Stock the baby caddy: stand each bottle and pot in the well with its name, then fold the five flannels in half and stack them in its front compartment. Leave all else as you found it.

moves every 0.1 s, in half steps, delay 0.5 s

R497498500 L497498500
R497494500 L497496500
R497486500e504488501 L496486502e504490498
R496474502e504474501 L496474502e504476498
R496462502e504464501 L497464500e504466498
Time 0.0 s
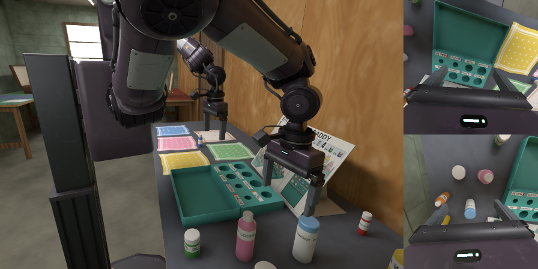C518 R547570349500600500457500590110e489478308 L511562437500600500457500590110e449453473

R497454500e502460501 L496456502e501462498
R497448500e500456503 L496448502e498458499
R497450500e502456501 L497450500e500458497
R496456502e504458501 L499456502e504460498
R496458502e504460501 L499460502e504462498
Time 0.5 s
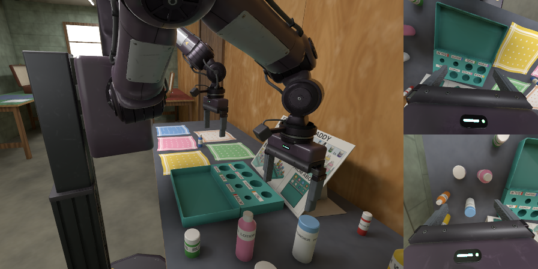C518 R547565349500600500457500590110e488473308 L511557437500600500457500590110e449448473

R497458500e504460501 L497460500e504462498
R497456500e504460501 L497458500e504460498
R497458500e504458501 L496458502e504460498
R496458502e504458501 L496458502e504460498
R496460502e504460501 L497460500e504460498
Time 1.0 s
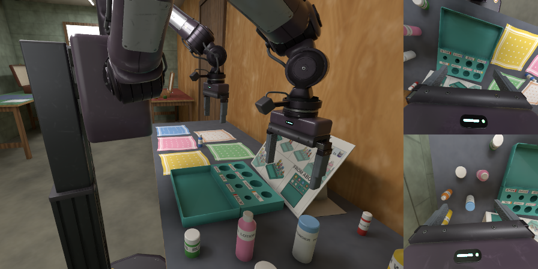C518 R547552349500600500457500590110e488461308 L511544437500600500457500590110e449437473

R497458500e504460501 L497458500e504462498
R497458500e503460502 L496458502e504462498
R497456500e503460502 L497458500e504462498
R496460502e504462501 L497462500e505462497
R496464502e504462501 L496464502e507462498
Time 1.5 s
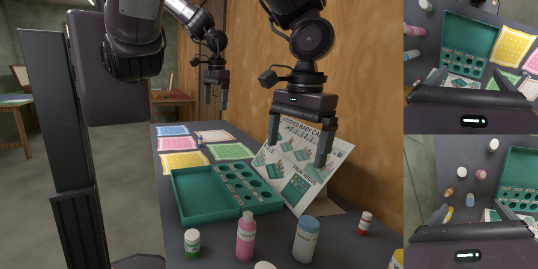C518 R547540349500600500457500590110e488450308 L511532437500600500457500590110e449425473

R497470500e507464501 L496470502e510464497
R497480500e507476501 L497480500e510476497
hold
hold
L496498502
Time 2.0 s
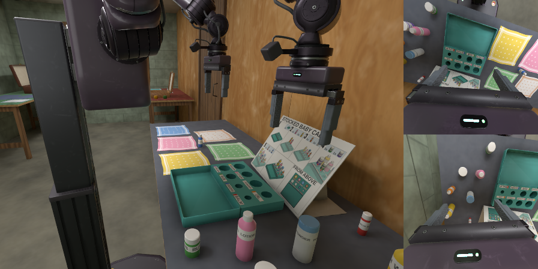C518 R547530349500600500457500590110e488439308 L511522437500600500457500590110e449414473

hold
hold
hold
L499498502498498499500
L502498501498494499500
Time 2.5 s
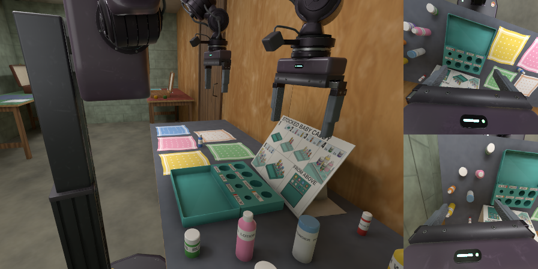C518 R547528349500600500457500590110e489436308 L511519437500600500457500590110e450411473

L504496501498488499500
L507494501497484498500
L509494502495478496500
L512494501494472498500
L516492502492468497500
L519492505491462495500
L521492506490458497500
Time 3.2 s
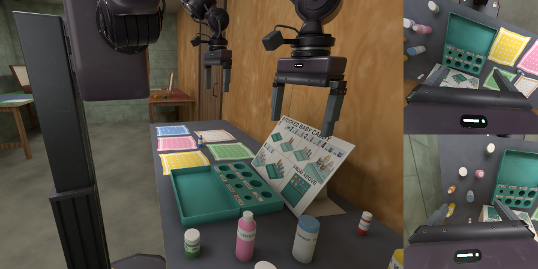C518 R547528349500600500457500590110e489436308 L513519437501600499451501587110e450411475

L525490507488452499500e509512520
L527490508488446499500
L528490512488442499500
L529490518484438500500
L533490523483434502500
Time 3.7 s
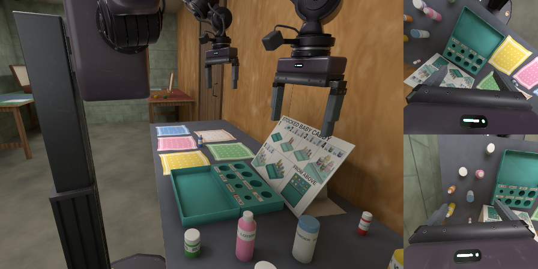C518 R547528349500600500457500590110e489436308 L518517437505600493427508568110e452414482

L533494529483430502500e511520534
L535496533482424504500e511522534
L534498537479422507500e511528537
L535500543478418508500e509530540
L534504550478414508500e509532540
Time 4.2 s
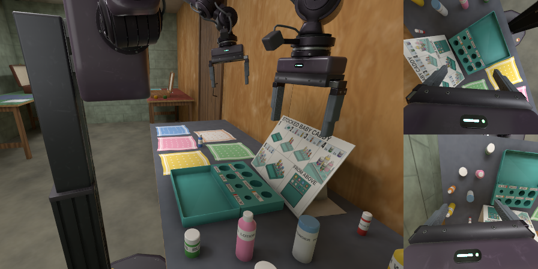C518 R547528349500600500457500590110e488436308 L526515441511598485403514518110e454418491

L532506556477412510500e508536542
L527512562476410514500e506538541
L525516568476408514500e505538539
L523520574475406516500e505540539
L518524578475406519500e503542538
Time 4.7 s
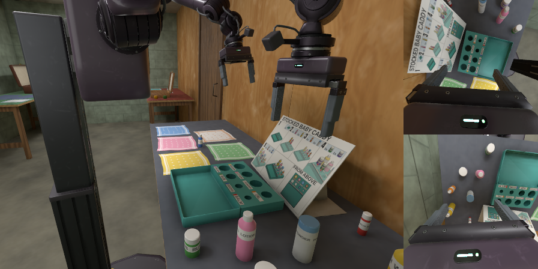C518 R547527349500600500457500590110e488436308 L537515451520596478417504444110e456426502

L512530581475404519500e500544536
L507536585476404517500e496542535
L499540588477404520500e497544533
L492544591477404520500e494544533
L486548591478404518500e491544531
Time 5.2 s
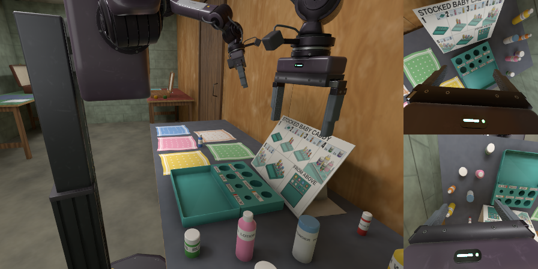C518 R547527349500600500457500590110e488436308 L545520470527593476492478403110e456436514

L480550594479404519500e488542528
L471552592481406521500e487542526
L466554588482410519500e486540524
L460556586482412519500e487542523
L453554582485414519500e484536520
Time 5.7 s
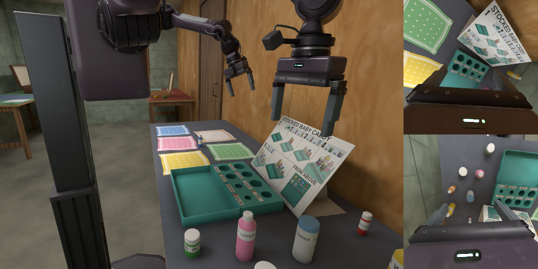C518 R547527349500600500457500590110e488436308 L546531494529594481575465443110e453448524

L448552579488416518500
L445552576491418518500
L443550569492424517500
L441548565493428515500
L440544560494432513500
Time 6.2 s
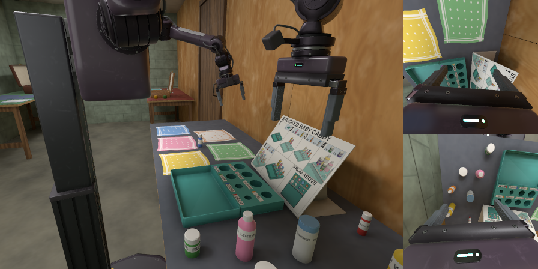C518 R547527349500600500457500590110e488436308 L538546518525596488594480529110e447459531

L441542555497436513500e485522509
L443538549497442513500e491516505
L444532542499448512500
L447528537500452510500
L452526531500458510500
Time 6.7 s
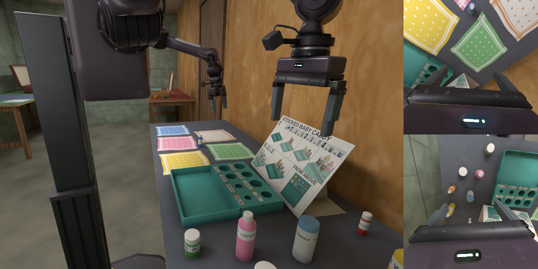C518 R547527350500600500457500590110e488436308 L523560538515599495550497586110e440468536

L458522528501464508500
L463518521502468507500
L469512516501474506500
L474508513500482503500
L481506508500488503500
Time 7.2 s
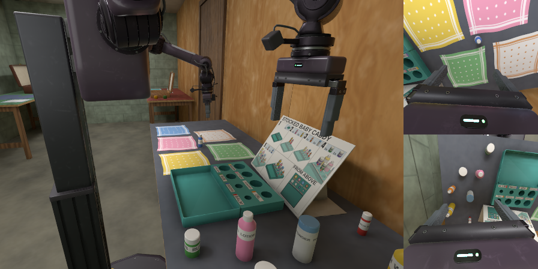C518 R547527350500600500457500590110e488436308 L508570550506600498500502600110e436473538

L490502503
L497500500
hold
hold
hold
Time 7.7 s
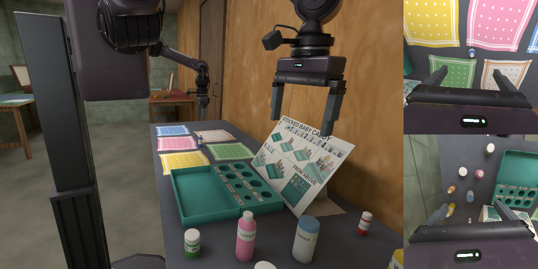C518 R547527350500600500457500590110e488436308 L500575555501600500475500597110e433475539

hold
hold
L496496499
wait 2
R496500499 L497498498
R493508499
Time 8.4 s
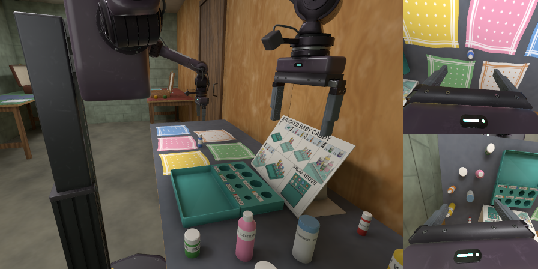C518 R547527350500600500457500590110e488436308 L499575556500600500474500597110e433475539

R488520503500502500495
R483532505500506500500
R479544507500506500489
R474556510500506500500
R470564512501508498494
R466574511500510500500
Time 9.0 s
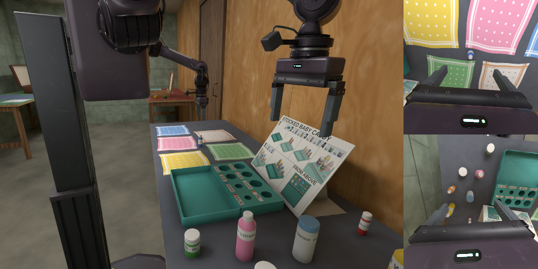C518 R546529350500600500457500590110e489437307 L499575556500600500474500597110e433475539

R464578513500510500493
R464580513500510500500e529542492
R464582513501510498494e529550495
R469582511500510497500e527566491
R473582509498508499500e526580490
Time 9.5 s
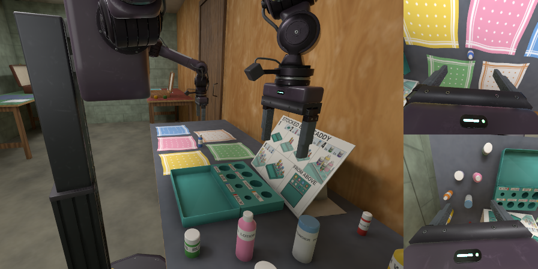C518 R540544353500600500463500593093e493445304 L499575556500600500474500597110e433475539

R482576506500504500500e514590486
R488570503e496606482
R492558501e482608481
R493544499e477596487
R494530498e479572494
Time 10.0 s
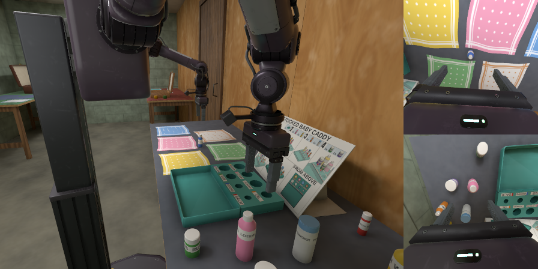C518 R532567356500600500472500596080e500460302 L499575556500600500474500597110e433475539

R495522496
hold
hold
R497498498
hold
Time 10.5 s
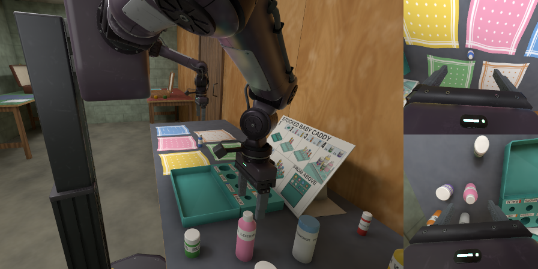C518 R530584357500600500473500596080e497484299 L499575555500600500474500597110e433475539

R497500498
R497508498
R497518498500502500496
R497530498
R497540498500500500492
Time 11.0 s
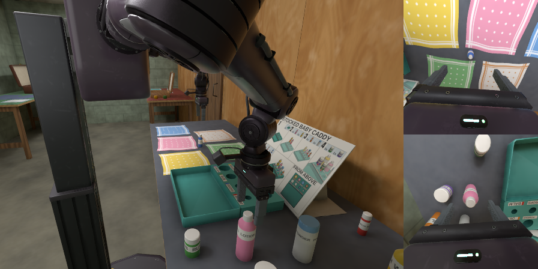C518 R530586357500600500473500596080e496486299 L499575556500600500474500597110e433475539

R497548498
R498550499501500498497
R498546499
R497538498
R497528498
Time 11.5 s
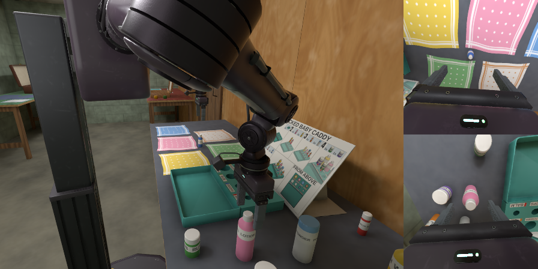C518 R529591357500600500474500597077e494494299 L499575556500600500474500597110e433475539

R498518499
R498508499
hold
hold
R498498499
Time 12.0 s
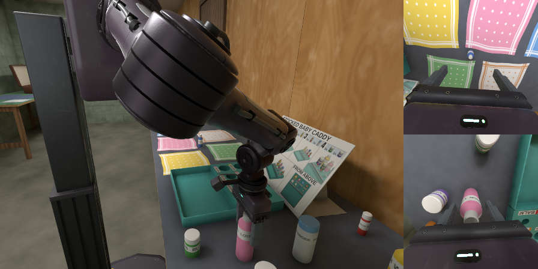C518 R529604357500600500474500597069e491503301 L499575556500600500474500597110e433475539

hold
hold
R497496498
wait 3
R498500499500500500495
hold
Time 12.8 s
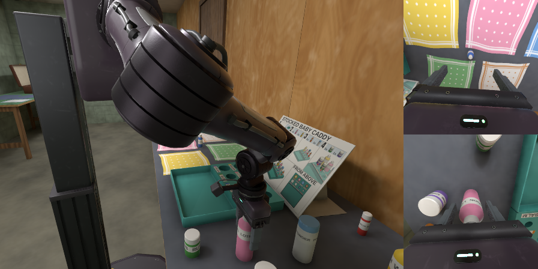C518 R529606357500600500474500597069e491504301 L499575556500600500474500597110e433475539

hold
hold
hold
R498498499500500500495
hold
R497498500500500500495
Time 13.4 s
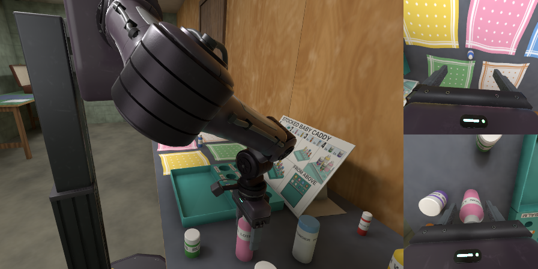C518 R529605357500600500474500597069e491504301 L499575556500600500474500597110e433475539

hold
R497500498500500500495
hold
R498498499500500500495
hold
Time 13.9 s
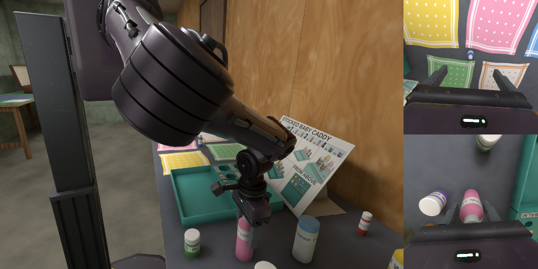C518 R529605357500600500474500597054e491504301 L499575556500600500474500597110e433475539

R498498499500500500495
hold
hold
hold
hold
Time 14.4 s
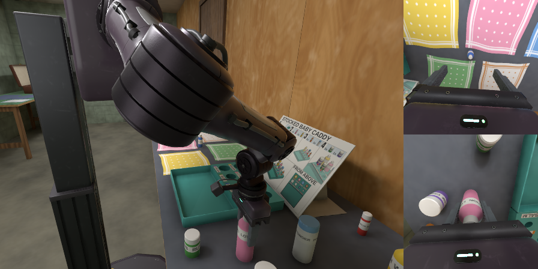C518 R529605357500600500474500597046e491504301 L499575556500600500474500597110e433475539

R498486499
R498474499
R498458499
R497444500
R500434510
R504430524
R510448546e521534522
R512470568e535564543
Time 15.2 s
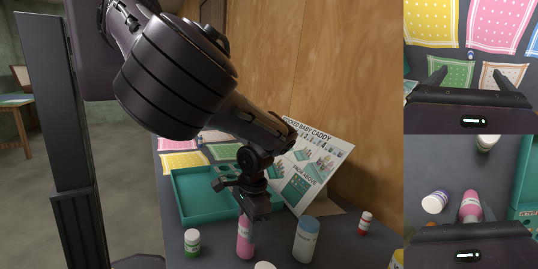C518 R530600357500600500474500597046e492500300 L499575555500600500474500597110e433475539

R514486575e551550551
R515494568e558520549
R515496565e561504548
R515496571e565500556
R518496580e568500569
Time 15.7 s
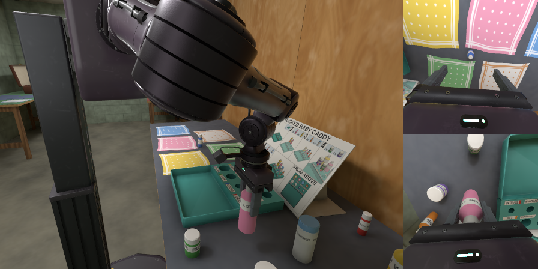C518 R531586367500600500474500597046e498502304 L499575555500600500474500597110e433475539

R520496587e566500578
R520496590e562498582
R519496592e556498587
R519496592e550492591
R518496590e546480593
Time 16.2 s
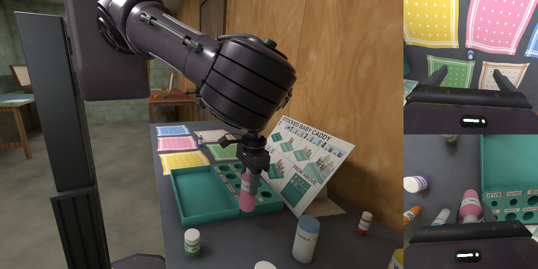C518 R536586387499600500474500597046e514504319 L499575556500600500474500597110e433474539

R519496589e541472593
R519496589e536464597
R519498589e528464604
R519496589e516474602
R520496587e504488598
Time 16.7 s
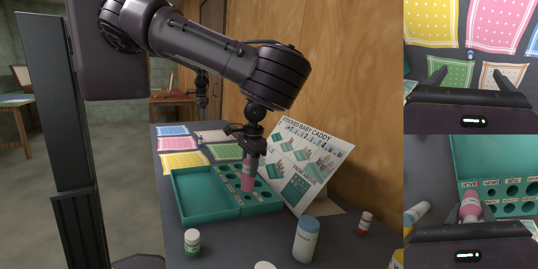C518 R542586413499600500474500597046e529502342 L499575556500600500474500597110e432475539

R518500580
R516506574
R511518554
R505530529
R501530511
